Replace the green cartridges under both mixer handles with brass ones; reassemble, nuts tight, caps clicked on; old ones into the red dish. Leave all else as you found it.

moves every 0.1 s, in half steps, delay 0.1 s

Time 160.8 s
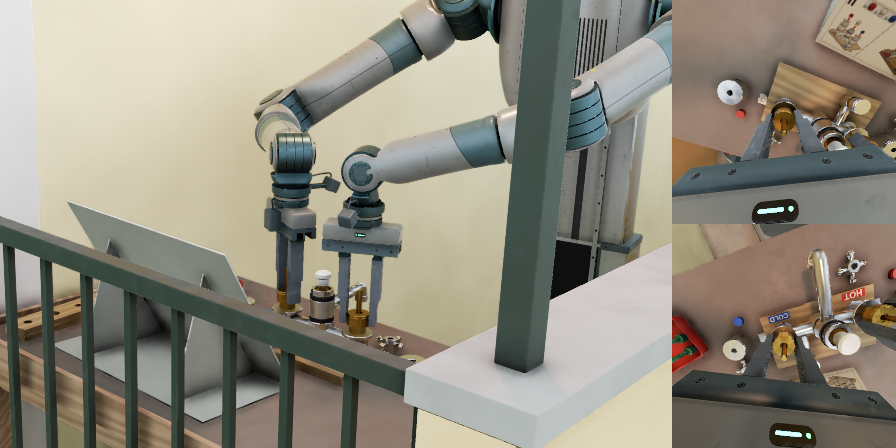C516 R485656684501600500540500409039e478586769 L516656656500600500405500531040e596561645

L504498501500646500500
L505496503498610501500
L505496503498568501500
L504496501501534502500
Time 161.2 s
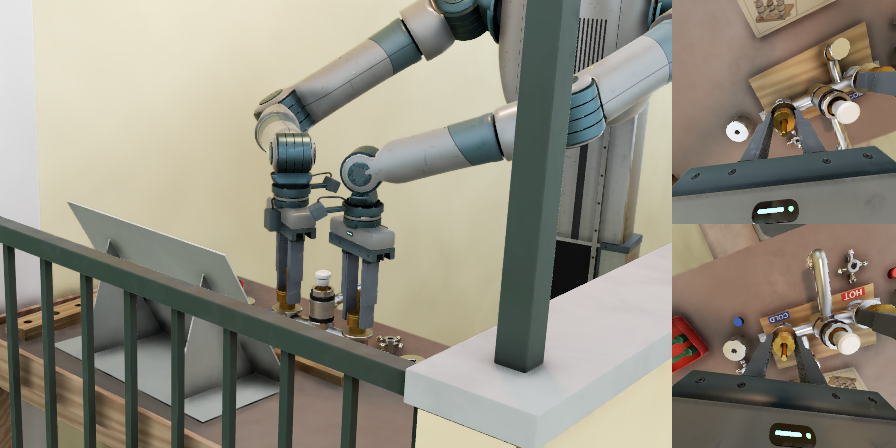C516 R485656684501600500540500408039e478586769 L515656657500600500449500586040e595559646

hold
L504496501
hold
hold
R500498500501548502500 L504496501500542500500
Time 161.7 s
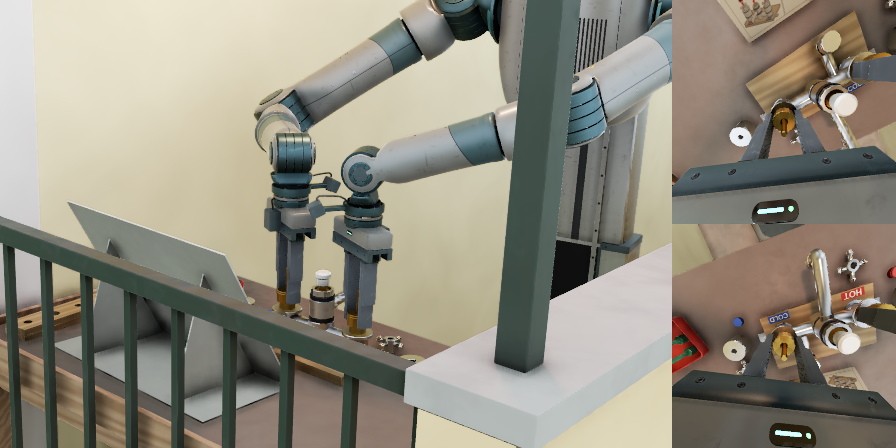C516 R485656684501600500539500408039e478586769 L515656657500600500456500590039e595559645

R500498500501586502500 L504496501500570500500
R502498501500590500500 L504496501500572500500
R502498501500560500500 L504496501501550502500
R502498501500532500500 L504496501501530502500
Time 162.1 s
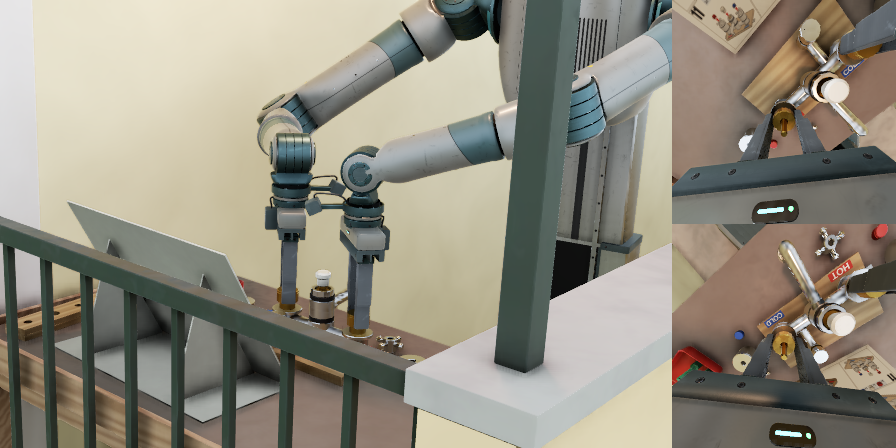C516 R484656684500600500506500400039e480589769 L516656657501600500482500598040e595559645

hold
hold
hold
R502498501500510500515 L504496501500508500515
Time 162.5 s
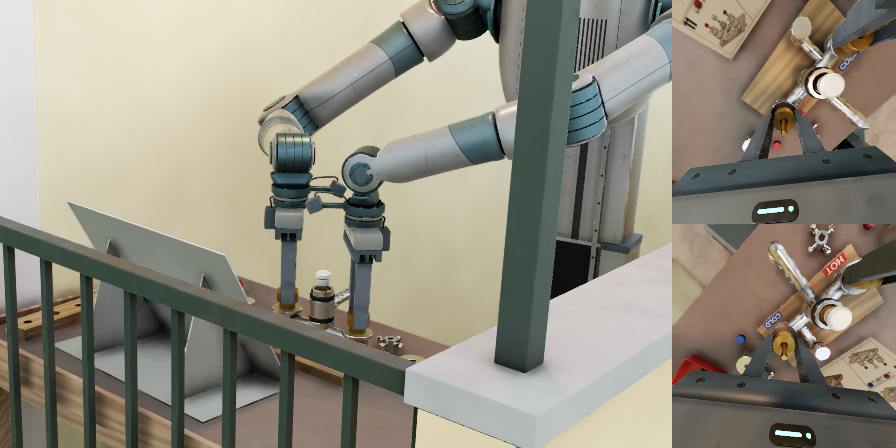C516 R484656684500600500499500400039e481589769 L516656657500600500488500599039e595559645

hold
hold
L502498501
R504496501500494500500 L502496501
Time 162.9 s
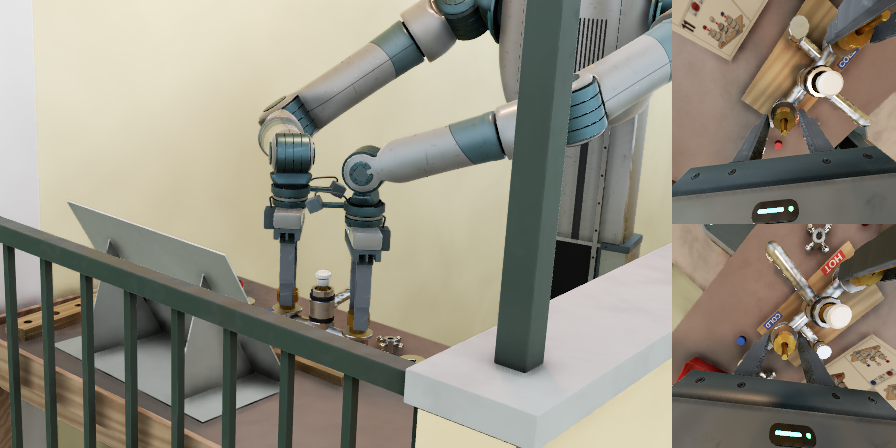C516 R484656684500600500496500400054e481590769 L516656657500600500491500600054e595559645

R504496499500456500500 L502484501
R502496499500410500500 L502466501
R502498501500376500500 L502434501
R502498501500364500500 L504406501500498500500
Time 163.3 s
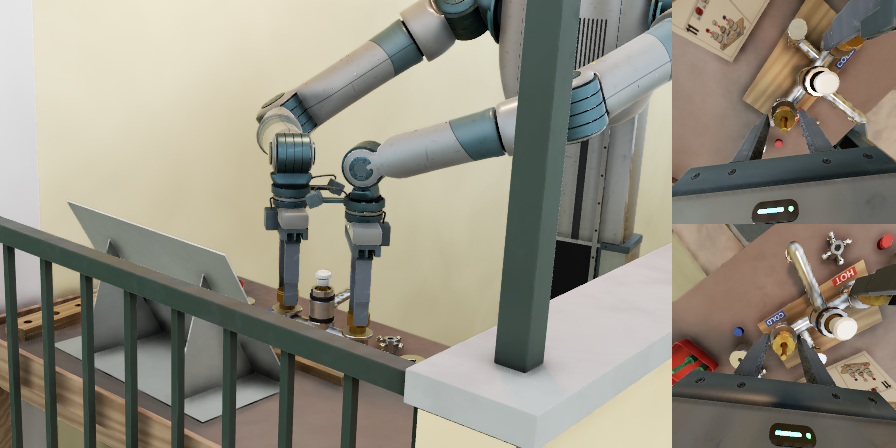C516 R484656684500600500527500404054e480588768 L516653657500600500492500600054e595557644

R504498501500360500500 L508384498500488500500
R502496501498360501500 L516384490500476500515
R502496501500360500500 L531412477500466500500
R502496501500360500500 L550454462500460500500
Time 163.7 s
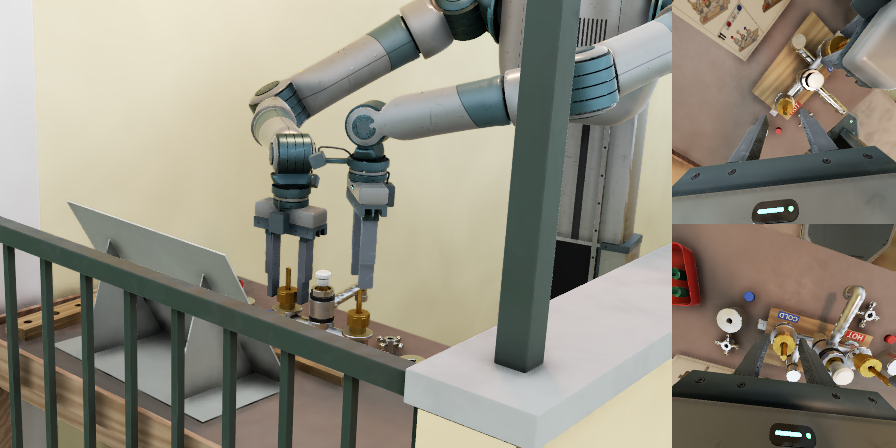C516 R485656684500600500589500454054e476582768 L517635656499600500484500599069e597547639

R502496501500358500500 L563510450502456499500
R502498499500358500500 L571554441502454499500
R502498499500358500500 L570588444502454499500
R502498499500360500500 L565600449500454500500
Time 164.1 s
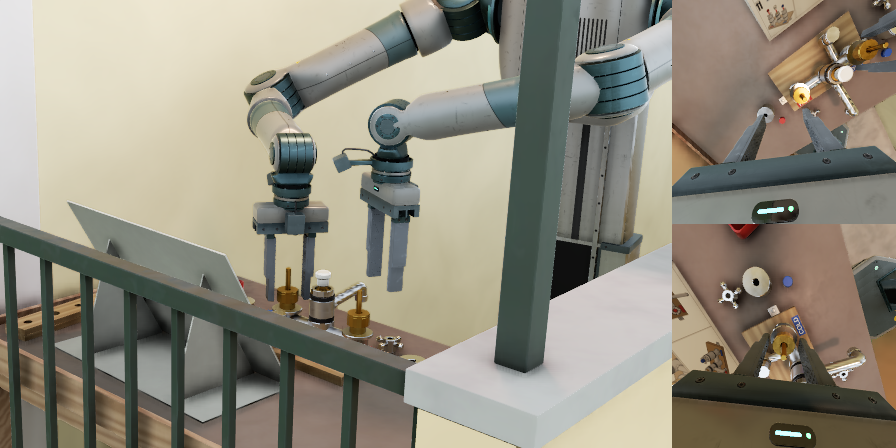C516 R484656684500600500597500525054e473577767 L525635648499600500462500592069e606545631

R503498503500360500500 L556604456500454500500
R502496501500360500500 L550600462500454500500
R502496501502360499500 L538580471500456500500
R504494501502366499500 L528556480500458500500
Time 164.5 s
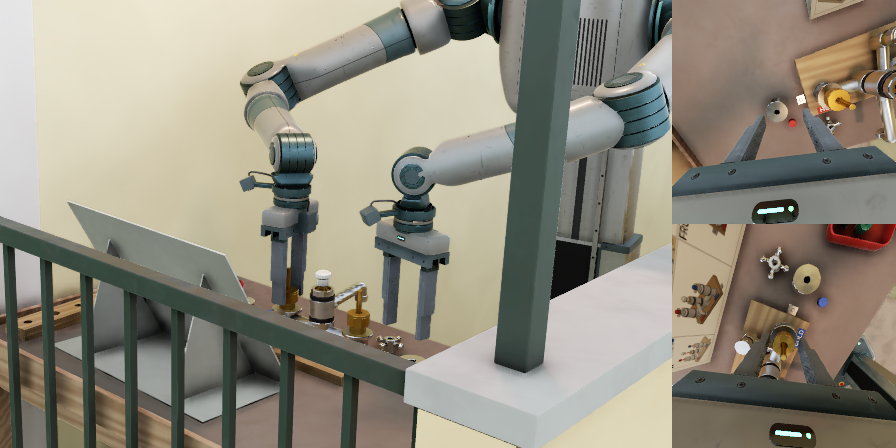C516 R484656684500600500546500589054e471572766 L535653640500600501438499579069e614555627

R502482501500406500500 L516530490498470501500
R502464501500450500500
R502432501
R502404501500494500500
